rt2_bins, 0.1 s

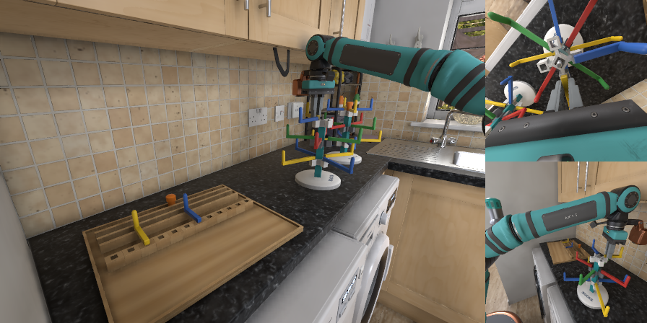R 782 57 256, 1 0 -100, 12 99 0, 11. Base. Camera 132 698 363, 85 -43 -31, -46 -89 -2

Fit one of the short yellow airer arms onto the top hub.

0 128 128 128 128 128 128 205 128 128 128
